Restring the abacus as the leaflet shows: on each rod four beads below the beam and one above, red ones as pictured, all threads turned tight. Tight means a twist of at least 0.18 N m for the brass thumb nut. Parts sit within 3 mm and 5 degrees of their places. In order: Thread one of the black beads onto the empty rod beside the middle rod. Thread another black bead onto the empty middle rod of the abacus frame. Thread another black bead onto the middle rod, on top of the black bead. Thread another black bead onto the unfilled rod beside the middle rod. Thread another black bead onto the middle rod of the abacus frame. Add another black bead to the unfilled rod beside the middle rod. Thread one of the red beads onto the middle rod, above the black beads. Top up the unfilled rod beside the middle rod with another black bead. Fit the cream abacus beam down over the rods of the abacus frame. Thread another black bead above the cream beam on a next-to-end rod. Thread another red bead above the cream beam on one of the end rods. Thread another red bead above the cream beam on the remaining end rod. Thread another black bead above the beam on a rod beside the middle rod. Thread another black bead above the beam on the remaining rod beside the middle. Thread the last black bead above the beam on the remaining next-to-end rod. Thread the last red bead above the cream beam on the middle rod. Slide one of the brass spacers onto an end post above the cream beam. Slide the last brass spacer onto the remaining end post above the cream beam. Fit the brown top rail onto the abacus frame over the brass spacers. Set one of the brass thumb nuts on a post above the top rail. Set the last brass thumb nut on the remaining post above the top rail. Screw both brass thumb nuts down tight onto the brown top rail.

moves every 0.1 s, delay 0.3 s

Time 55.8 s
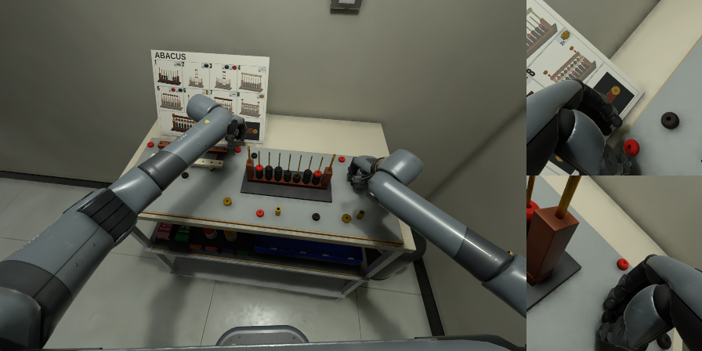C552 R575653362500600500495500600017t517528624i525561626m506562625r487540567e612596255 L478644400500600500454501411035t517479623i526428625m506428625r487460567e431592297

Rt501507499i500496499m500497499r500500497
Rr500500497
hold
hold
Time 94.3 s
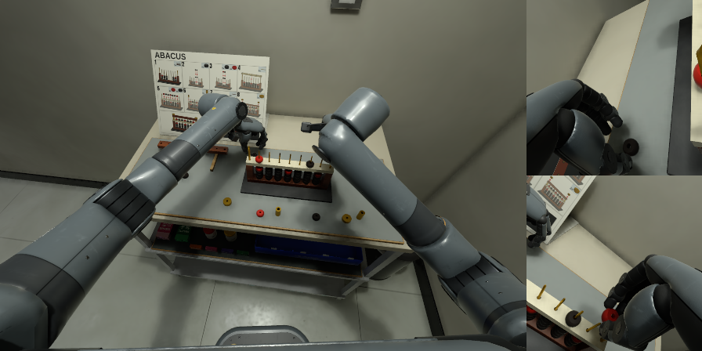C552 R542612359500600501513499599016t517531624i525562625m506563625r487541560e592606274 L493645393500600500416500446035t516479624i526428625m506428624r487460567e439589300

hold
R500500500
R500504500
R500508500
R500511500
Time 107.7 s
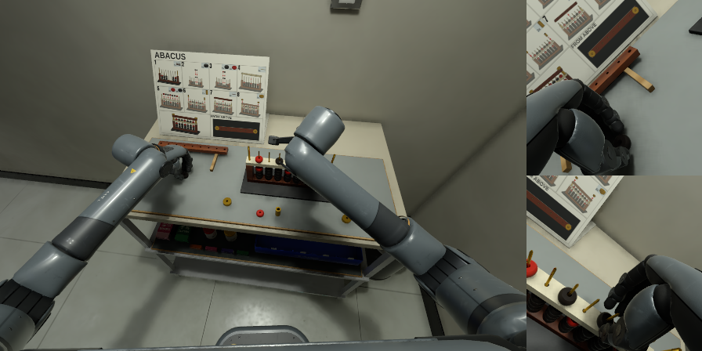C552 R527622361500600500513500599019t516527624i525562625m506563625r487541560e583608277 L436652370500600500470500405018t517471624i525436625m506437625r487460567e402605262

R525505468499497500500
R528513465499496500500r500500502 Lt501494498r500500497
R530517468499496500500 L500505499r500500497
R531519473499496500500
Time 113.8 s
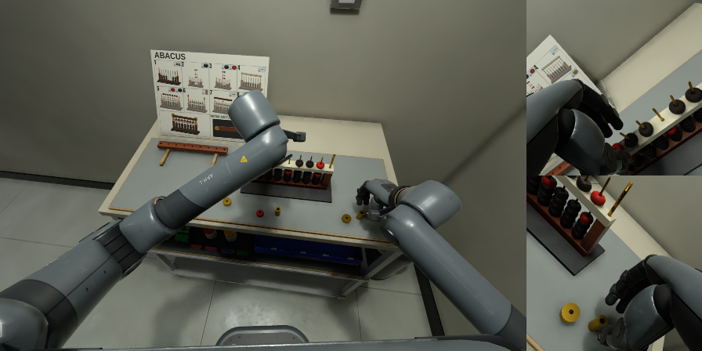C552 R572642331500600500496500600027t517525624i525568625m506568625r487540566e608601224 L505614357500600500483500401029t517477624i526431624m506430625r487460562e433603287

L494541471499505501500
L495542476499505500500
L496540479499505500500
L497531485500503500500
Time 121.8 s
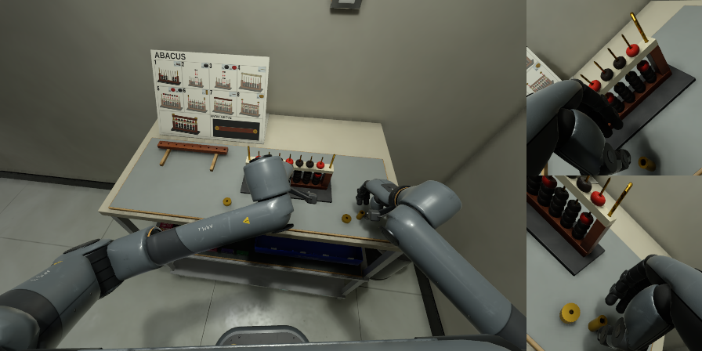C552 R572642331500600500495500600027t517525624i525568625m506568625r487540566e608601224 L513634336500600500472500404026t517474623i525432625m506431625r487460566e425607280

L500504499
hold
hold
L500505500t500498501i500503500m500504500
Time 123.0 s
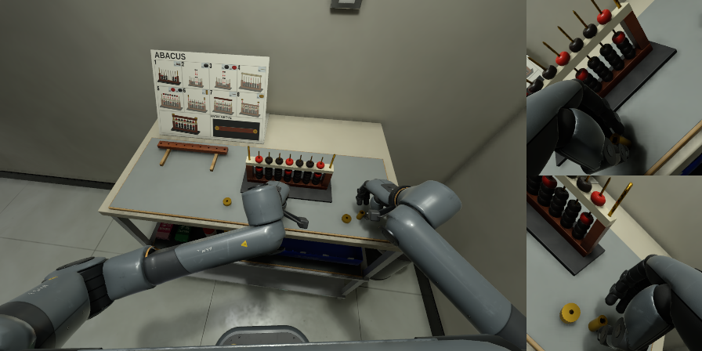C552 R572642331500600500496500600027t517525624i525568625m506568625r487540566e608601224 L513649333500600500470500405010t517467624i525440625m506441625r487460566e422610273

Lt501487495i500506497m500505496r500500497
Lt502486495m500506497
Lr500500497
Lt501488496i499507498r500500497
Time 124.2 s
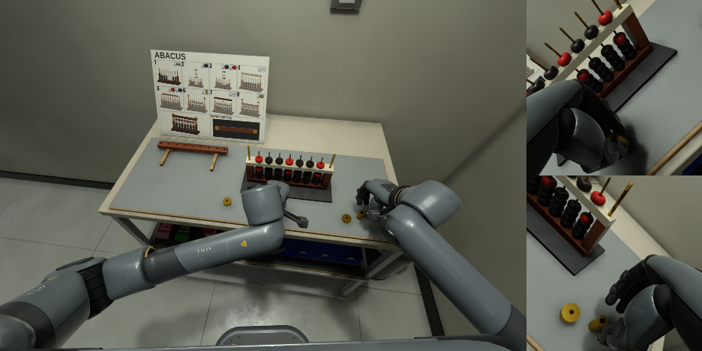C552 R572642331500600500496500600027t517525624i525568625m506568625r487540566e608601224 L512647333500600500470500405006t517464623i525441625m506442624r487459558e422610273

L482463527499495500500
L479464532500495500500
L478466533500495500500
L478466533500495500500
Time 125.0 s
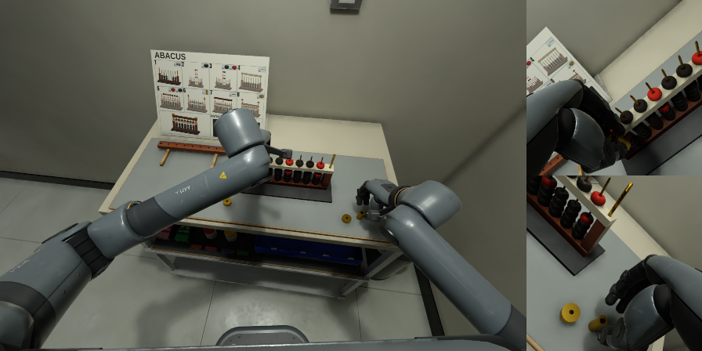C552 R572642331500600500496500600027t517525624i525568625m506568625r487540566e608601224 L499617354500600500481500402006t517464623i525441625m506442624r487458557e421601285

L492493511501498500500
hold
L499500501
hold
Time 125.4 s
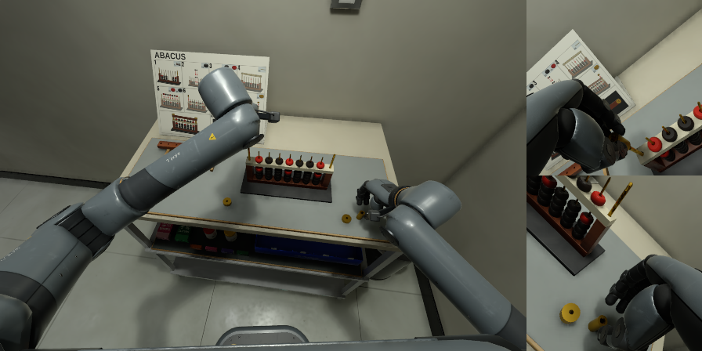C552 R572642331500600500496500600027t517525624i525568625m506568625r487540566e608601224 L492607364500600500486500401006t517464623i525441625m506442624r487458557e421595291

hold
L500503499502500499500
L500506499503500498500
L500506499502500498500
L500504499
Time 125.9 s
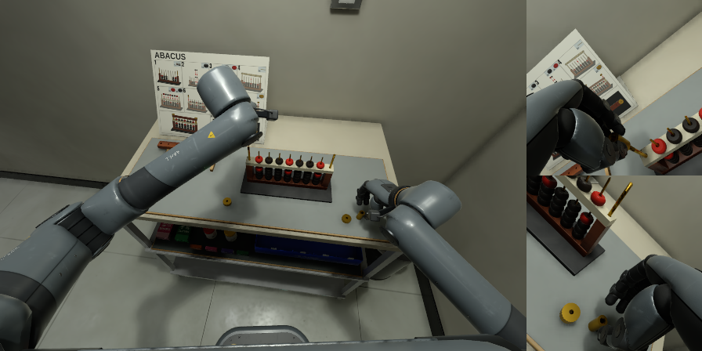C552 R572642331500600500496500600027t517525624i525568625m506568625r487540566e608601224 L491607365500600500487500401006t517464623i525441625m506442624r487458557e421594291

L500505500
L500507500
L500510500
L500513500e497502497
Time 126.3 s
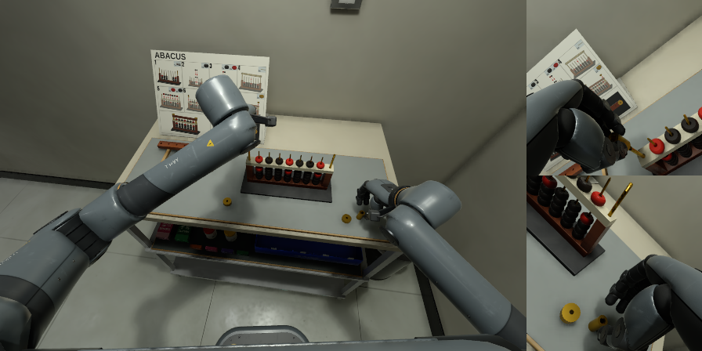C552 R572642331500600500496500600027t517525624i525568625m506568625r487540566e608601224 L491609365502600503487503401006t517464623i525441625m506442624r487458557e420596289

L500516500e497503496
L500518500e498505495
L500519500e499505494
L500518499t500489497i499508497r500499499
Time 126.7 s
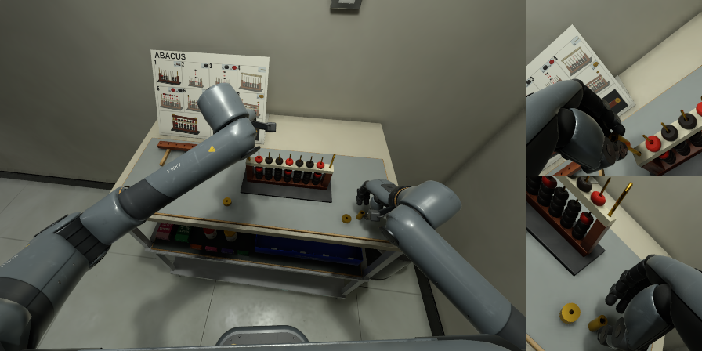C552 R572642331500600500496500600027t517525624i525568625m506568625r487540566e608601224 L491613365502600503487503401006t517464623i525441625m506442624r487458557e419597288

L500513499
L500508500
hold
L500501500
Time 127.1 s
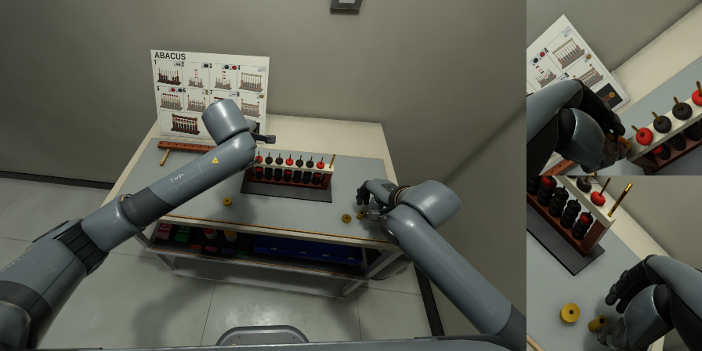C552 R572642331500600500496500600027t517525624i525568625m506568625r487540566e608601224 L492621365502600503487503401006t517464623i525442625m506442624r486458557e418599285

hold
hold
R500506500t500506500i499494500m500494500 Lt501494498i500503499m500503499
R500512500 L500498500t500501500i500501500m500501500
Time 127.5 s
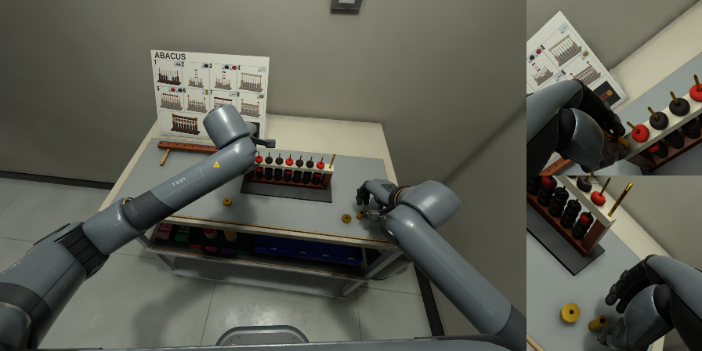C552 R572642331500600500496500600027t517525624i525568625m506568625r487540566e608601224 L492624365502600503487503401006t516465623i524442625m506443624r486457556e418600285

R500516500t500506500i499494500m500494500 L499491500i500499500m500499500
R499515499t500506500i499494500m500494500 L498483500t500501500i500498500m500498500
R500511499t500505500i499494500m500494500 L494479501t500502500i500498500m500497500
R500507500t500506500i499494500m500494500 L488480503t500503500i500497500m500497500
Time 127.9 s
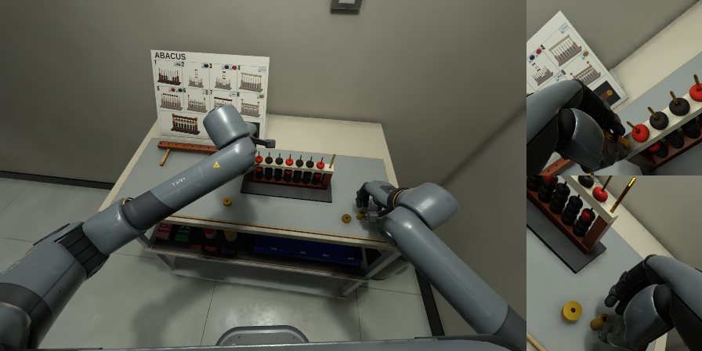C552 R572644331500600500496500600019t517529624i525564625m506564625r487540566e608602224 L492623365502600503487503401007t516466624i525442625m506442625r486457556e418600285

Rt500502499i500498499m500498499 L478493505t500508500i501492500m500492500r500502504
Rt501507497i500496498m500498498r500500499 L470507508499500500500t500512500i501487500m500487500r500503506
R500502499t501512496i500494497m500496497r500500497 L463518510t501512500i501487500m500487500r500502507
Rt502514495i499493497m500494497 L460524511499500501500m500491500r500501506
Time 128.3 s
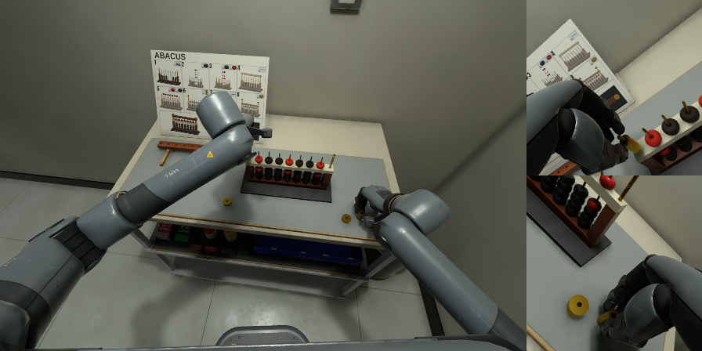C552 R572649331500600500495500600008t516534624i525559626m506558625r487540566e606603223 L489616366502600503487503401013t516468624i525439625m506439625r486457556e417598286

Rr500500497 L459527511r500500504
Rr500500497 L460526513t500502500r500500503e482497487
L461523517
Ri499492498r500500497 L462521520
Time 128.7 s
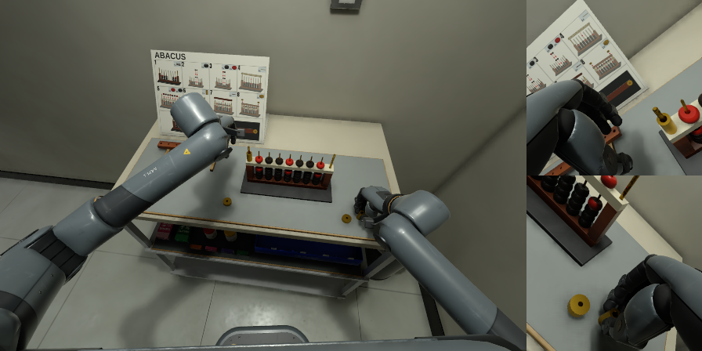C552 R572650331500600500496500600006t516535623i524558624m506557624r487540564e606603223 L474622370502600502487502401039t517481624i526425625m506425625r487460564e410598281

L465518523499500501500
R500499500r500501497 L465516526
R499492501 L467513530
R498482503 L468511532
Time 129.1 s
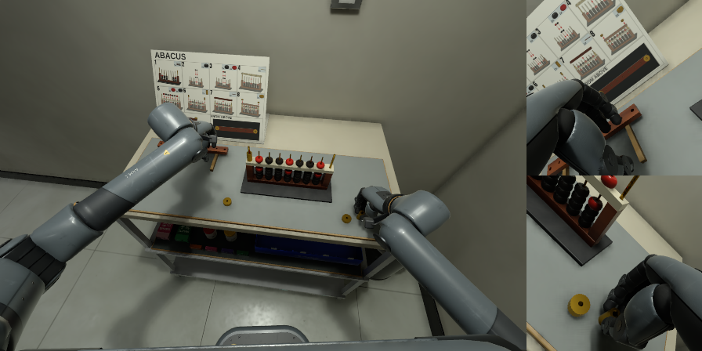C552 R572650331500600500496500600006t517536623i525558625m506557624r487540561e606603223 L457633377501600501487502401042t517482624i526424625m506424625r487460567e404596277

R493471508500502500500t501512497r500501499 L472507533
R489462513500503500500 L475506532
R485459517500504500500 L483506524500500501500
R483460520500505500500t502512496r500501499 L491507514
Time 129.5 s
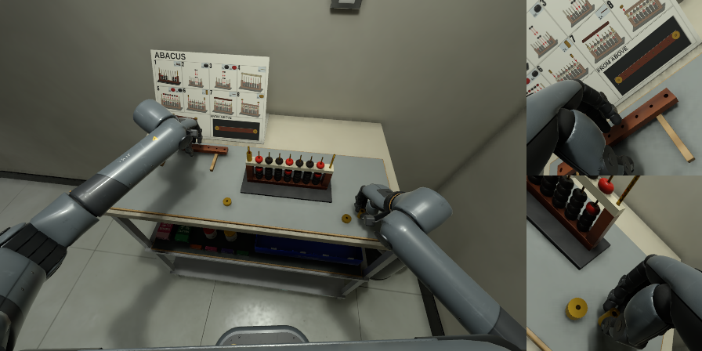C552 R572646331500600500496500600006t517536623i524558625m506557624r487541558e607603224 L442639389501600500487500401042t517483624i526424625m506424625r487460567e405593282

R481461522500505500500 L497504506
R480462524500504500500 L500501501
R478464525500504500500
R477467527500505500500
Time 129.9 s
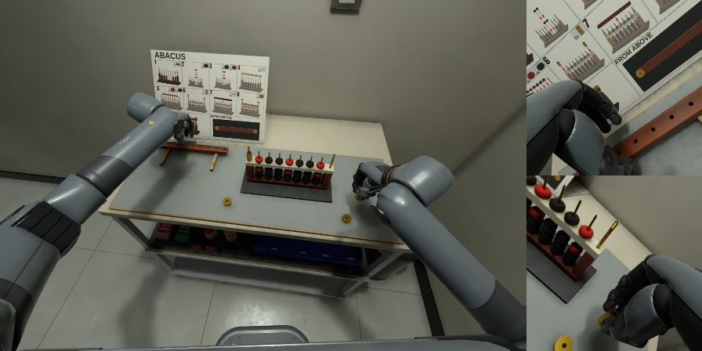C552 R566629338500600500502500600006t516535624i524558625m506557624r487542557e607605237 L434642400500600500487500401042t517483624i526424625m506424625r487460567e410589289

R477471527500504500500
R478475525500504500500
R484485518
R491495510501501500500
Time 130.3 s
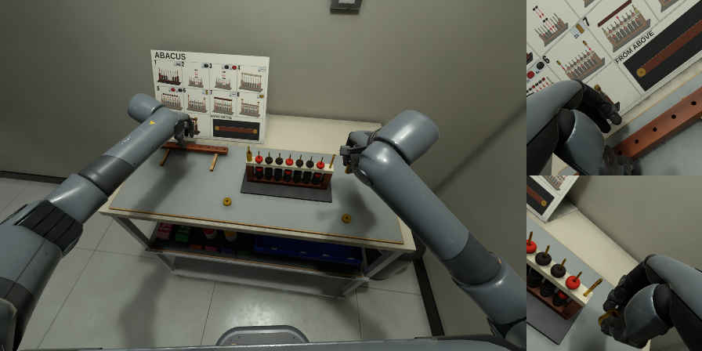C552 R556614349500600500509500600006t517535623i524558625m506557624r486543556e602605259 L434642400500600500487500401042t517483624i526424625m506424625r487460567e410589289

R497500503
hold
R501500500
hold
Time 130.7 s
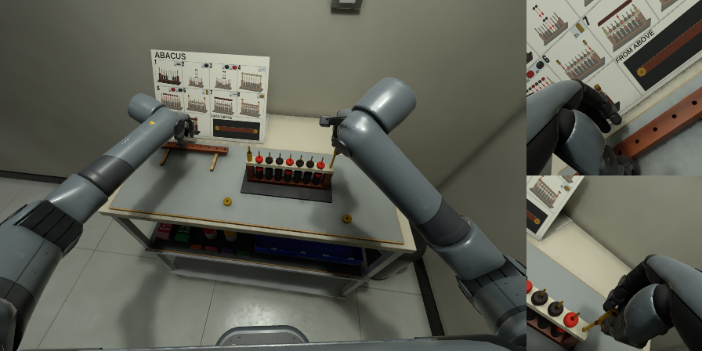C552 R549607357500600500512500599006t517535623i524558625m506557624r486543556e597603272 L434642400500600500487500401042t517483624i526424625m506424625r487460567e410589289

hold
R501502500501500501500
R502505500501500503500
R501505500
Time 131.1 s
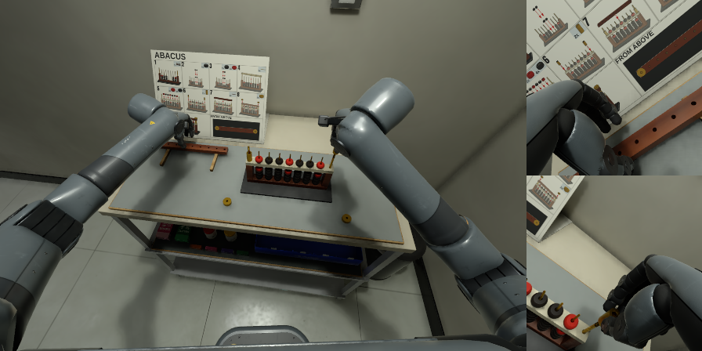C552 R549607358500600500512500599006t517535623i524558625m506557624r486543556e597603272 L434642400500600500487500401042t517483624i526424625m506424625r487460567e410589289

R500505500
R499506500
R500507500e503500497
R500510500e503500495
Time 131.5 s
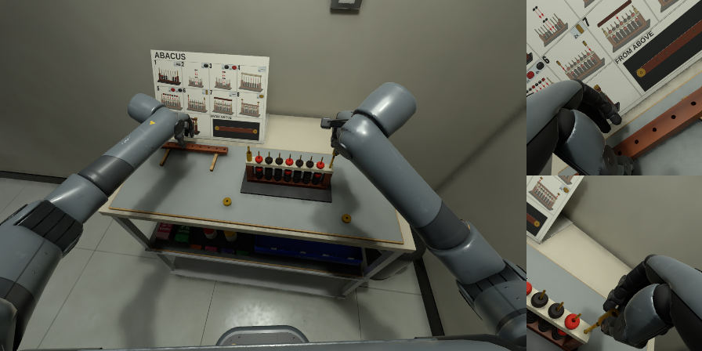C552 R550609358497600501512499599006t517535623i524558625m506557624r486543556e597604270 L434642400500600500487500401042t517483624i526424625m506424625r487460567e410589289

R500512500e502502494
R500516500t501512496m500495498
R500519500
R499518500
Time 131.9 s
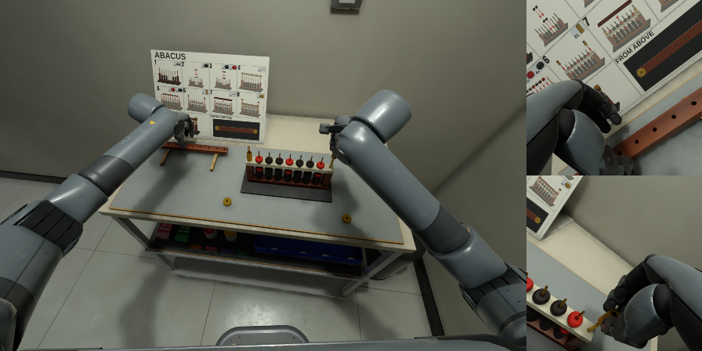C552 R550613358497600501513499599006t517535623i524558625m506557624r486543556e598604269 L434642400500600500487500401042t517483624i526424625m506424625r487460567e410589289

R500518500
R500513500
R500508500
R500504500
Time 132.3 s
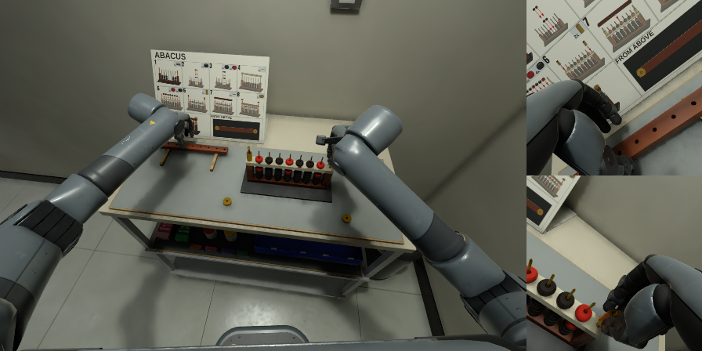C552 R549621358497600501513499599006t516535623i524558625m506557624r486543556e598606266 L434642400500600500487500401042t517483624i526424625m506424625r487460567e410589289

hold
hold
R500500500t501506498i500496498m500498499 L500507500t500494500i499506500m500505500
R500498500t500499500i500499500m500499500 L500513499500501500500
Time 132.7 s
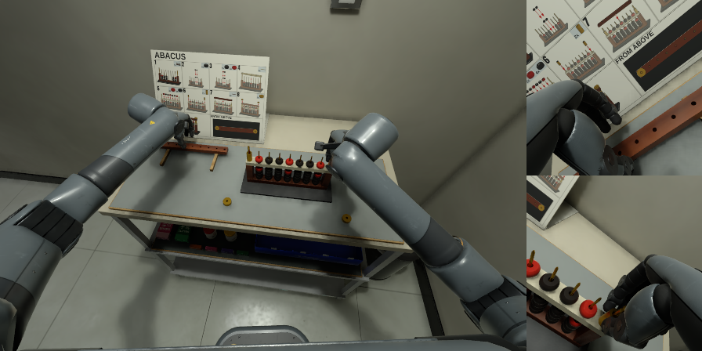C552 R549624358497600501513499599006t516535623i524558625m506557624r486543556e597607264 L434642400500600500487500401042t517483624i526424625m506424625r487460567e410589289

R500491500i500501500m500501500 L501516499t500494500i499506500m500505500
R501481500t500499500i500502500m500502500 L500515500t500495500i499506500m500505500
R501469498t500499500i500502500m500503500 L500512499t500496500i499506500m500505500
R501463495t500498500i500503500m500503500 L500507499t500496500i499506500m500505500
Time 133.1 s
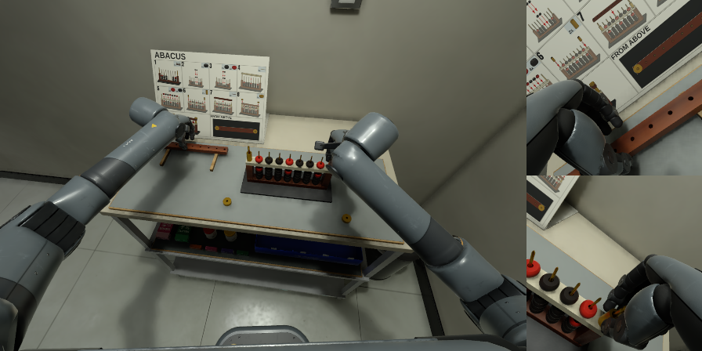C552 R549623358497600501513499599008t516533624i525558625m506558625r486543556e597606264 L434646400500600500486500401033t517478624i526429625m506428625r487460567e411590289

R506472485t501492500i501509500m500508500r500499504 Lt500496500i500502500m500505500
R511487474t501487500i501513500m500513500r500499505 Lt500500499m500503500
R514503465499500499500t501489500r500499505 L500501499t501491497i499507498m500504498r500500499
R516515462t500494500r500499505 Lt502481494i499512496m500508496r500500497
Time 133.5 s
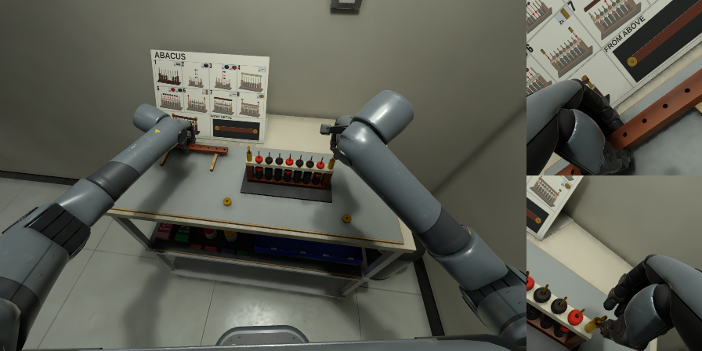C552 R550610356497600502512499599013t516532624i525561625m506561625r486543556e598604268 L434650400500600500486500401024t517474624i525434625m506433625r487460567e412591289

R514528468r500499505 Lt503473491i499515495m500511495
R511538474499500499500r500499504e510501454 Lr500500497
R509545479 Lr500500497
R507546483r500500501 L500498501r500500497
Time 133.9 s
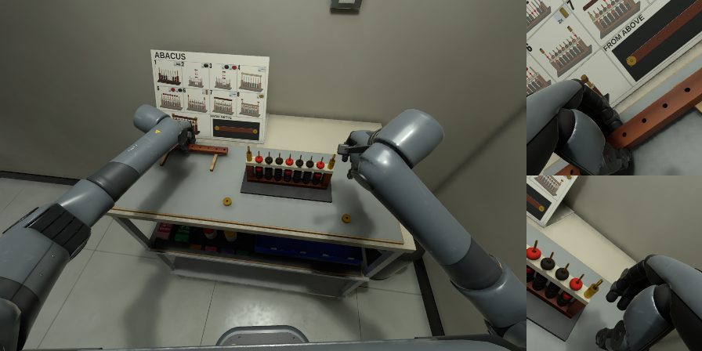C552 R556613342498600501513499599037t517520624i526573625m506573625r487541563e602606256 L434650400500600500486500401021t517473623i525436625m506435624r487460565e412592289

R507546484500500499500 L501491500r500500497
R506542485 L503481499
R504531489 L512473494r500499497
R502521494 L523469489
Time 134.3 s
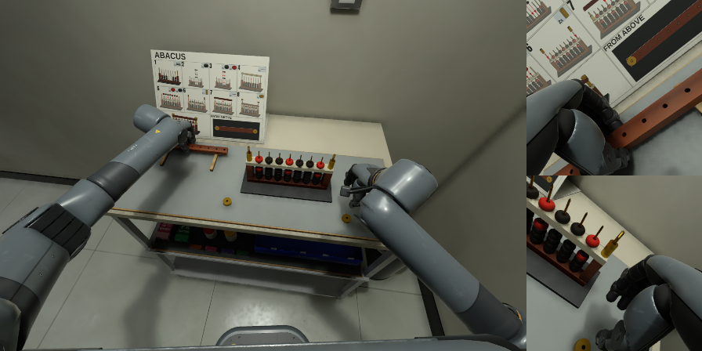C552 R560632333499600500513500599037t517520624i526574625m506574625r487540566e605606237 L434650400500600500486500401020t517472623i525436625m506435624r487460561e412592289

R502511497 L532469485e493498497
L538471483r500499498
L541472482
L541472482
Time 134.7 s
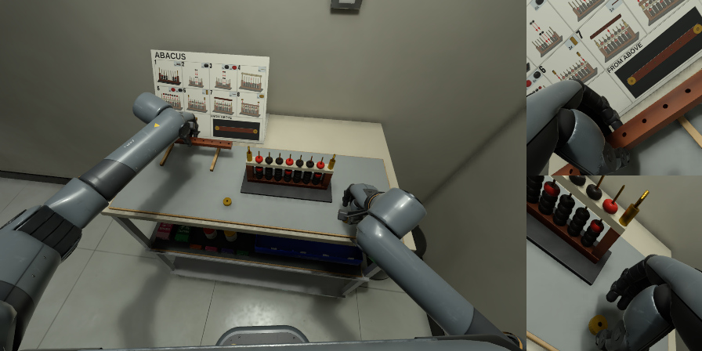C552 R562644329500600500513500599037t517520624i526574625m506574625r487540566e604606227 L441638397500600501486500401020t517472623i525436625m506435624r487459558e410591287

L541473482
L543473481
L542476481
L542478481
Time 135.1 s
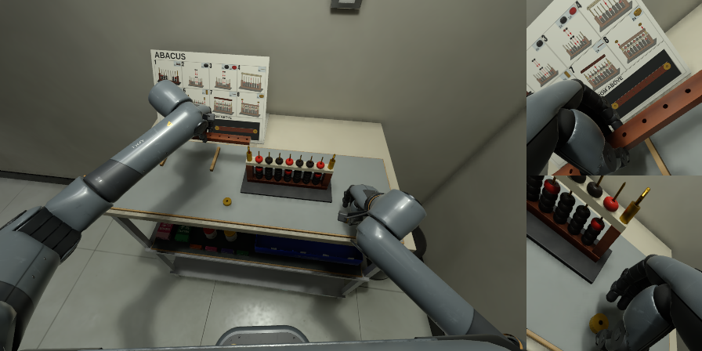C552 R562644329500600500513500599037t517520624i526574625m506574625r487540566e604606227 L458626389500600501486501401020t517472623i525436625m506435624r487458556e409591287

L543481481
L544483480e518498511
L545486480500499500500e519498511
L545488480
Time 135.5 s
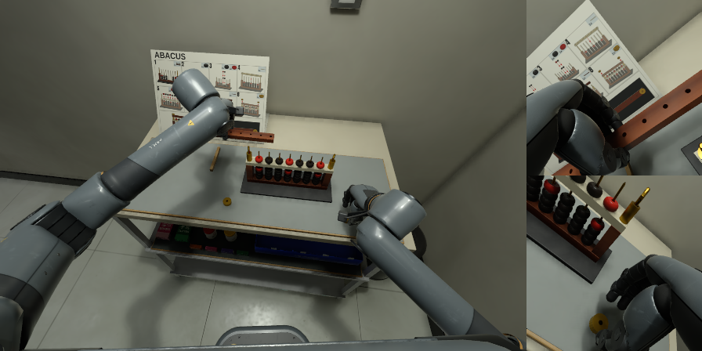C552 R562644329500600500513500599037t517520624i526574625m506574625r487540566e604606227 L477615380500600501486500401020t517472623i525436625m506435624r487458556e414592290

L546491479
L545493479
L544496480
L540498482499500499500
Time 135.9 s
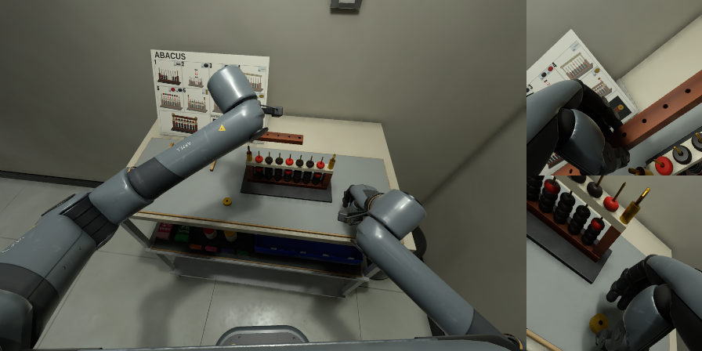C552 R562644329500600500513500599037t517520624i526574625m506574625r487540566e604606227 L496610372500600501487501401020t517472623i525436625m506435624r487458556e423591294

L529502487
L517504492
L506504497
hold
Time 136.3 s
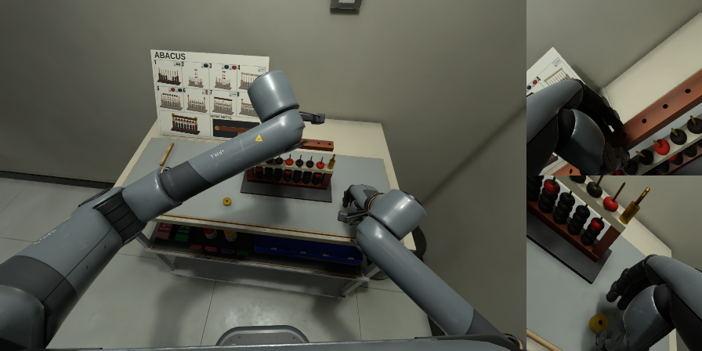C552 R562644329500600500513500599037t517520624i526574625m506574625r487540566e604606227 L514608363500600500487500401020t517472623i525436625m506435624r487458556e435592298

L500500500
R500500500
hold
hold
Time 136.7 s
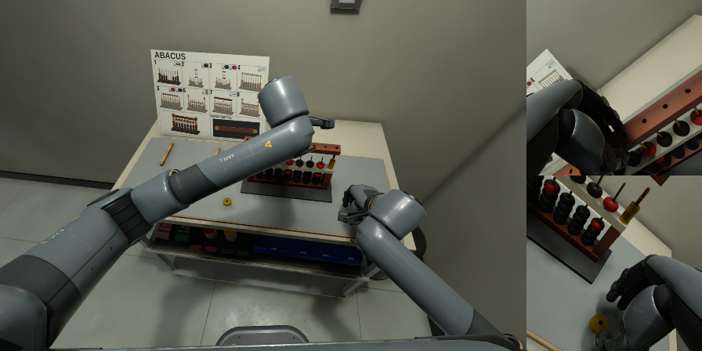C552 R562644329500600500513500599037t517520624i526574625m506574625r487540566e604606227 L517610362500600500487500401020t517472623i525436625m506435624r487458556e438592298

L500503500
L500505501500501500500
L500505501
L500503500
L500502500
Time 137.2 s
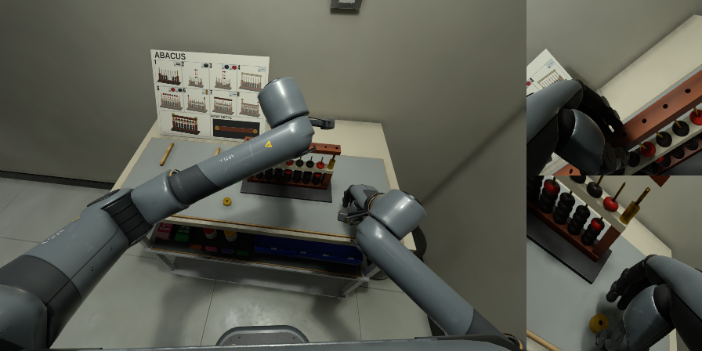C552 R562644329500600500513500599037t517520624i526574625m506574625r487540566e604606227 L517610362500600500487500401020t517472623i525436625m506435624r487458556e438592298

hold
hold
hold
L500500499
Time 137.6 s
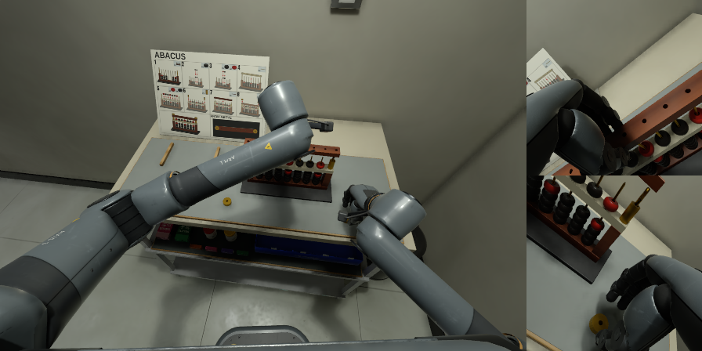C552 R562644329500600500513500599037t517520624i526574625m506574625r487540566e604606227 L517612363500600500486500401020t517472623i525436625m506435624r487458556e438593297

L500501499500499499500
L499504500
L500506500
L500508500
L500509500e497500499
L500512500
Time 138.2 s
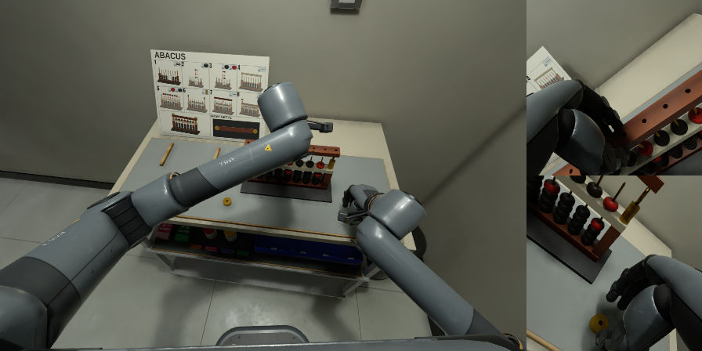C552 R562644329500600500513500599037t517520624i526574625m506574625r487540566e604606227 L517613362501600500487500401020t517472623i525436625m506435624r487458556e438594297

L499513500
L499509500
hold
L500500499
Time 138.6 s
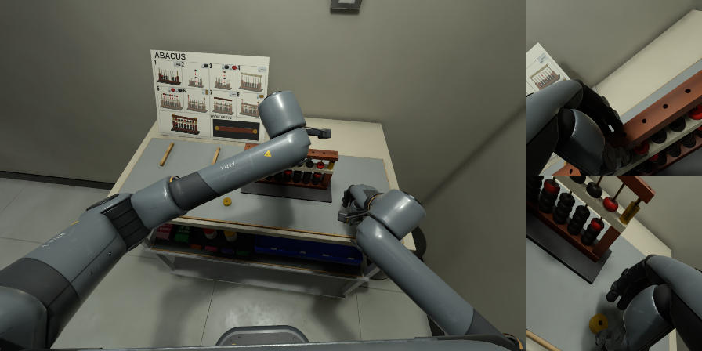C552 R562644329500600500513500599037t517520624i526574625m506574625r487540566e604606227 L517617362501600500487500401020t517472623i525436625m506435624r487458556e437594296

hold
L500500500
hold
R500504500t500505500i499494500m500495500 Lt502487497i499507498m500506498
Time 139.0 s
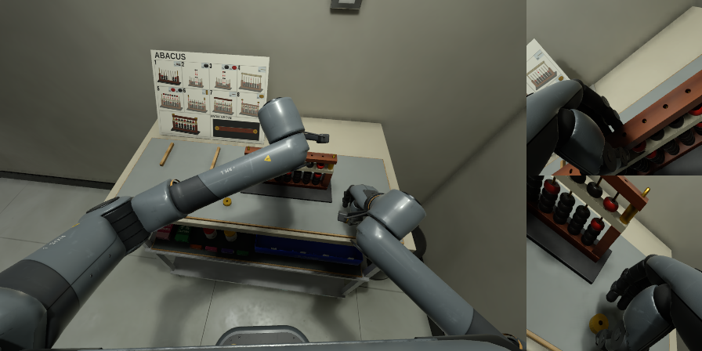C552 R562644329500600500513500599037t517520624i526574625m506574625r487540566e604606227 L517619362501600500487500401020t517472623i525436625m506435624r487458556e437595295

R500511500 L500499500t500499500i500501500m500501500
R500516500t500505500i499493500m500495500 Lt500501500i500499500m500499500
R500518500t500505500i499493500m500495500e499501500 L500499500t500501500i500498500m500498500
R500516500t500504500i499493500m500495500 L500494499t500501500i500498500m500498500
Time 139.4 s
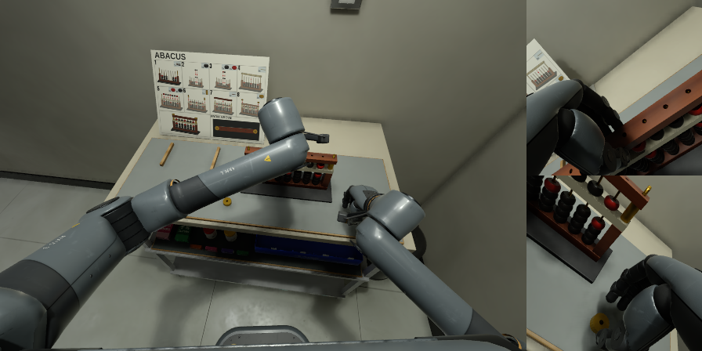C552 R562645329500600500513500599035t517521624i526572625m506573625r487540566e604606227 L517619362501600500487500401021t517472623i525436625m506435624r487458556e437595295

R500511500t500504500i499493500m500495500 L499486499t500502500i500497500m500497500
R500506499t500499500i500499499m500495500 L490483496500501500500t500506500i501493500m500494500r500501504
R500504499499500500500m500495500 L474487489500502500500t500505500r500501505
Rt500502500i500495499m500499500 L462493484500503501500m500496500r500501505
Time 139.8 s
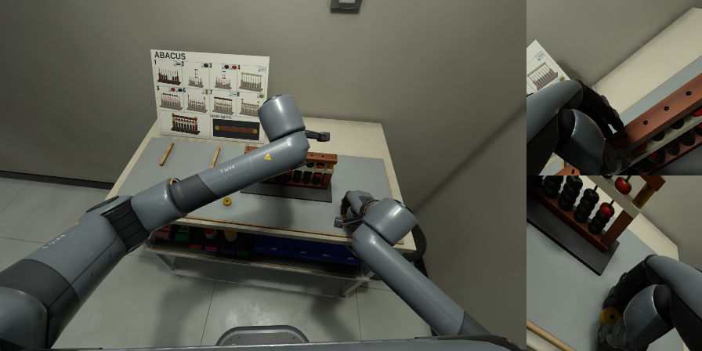C552 R562652329500600500513500599021t517527624i525563626m506565625r487540566e603607226 L517617362501600500487500401026t516475624i525433625m506433625r487458556e437595295

Rt501509498i499491498m500497498r500500499 L456495482500504500500r500501506e460505482
Rt501516496i499489497m500495497r500500497 L457500481499504500500r500501505
Rt502521494i499487496m500492496 L460507482499504501500r500500504
Rr500500497 L465518485500504501500r500500502
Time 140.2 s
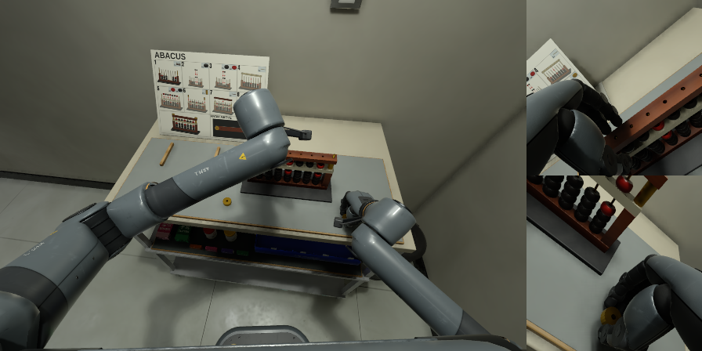C552 R562652329500600500513500599020t516526624i525563625m506562625r487540566e603607226 L505612357501600500484500401037t516480623i526426625m506427625r487459561e428596293

Rt503519494r500500497 L470529487500504501500
L473537489499504501500
Rr500500497 L475541490499504501500
R501499500 L477543490500504500500
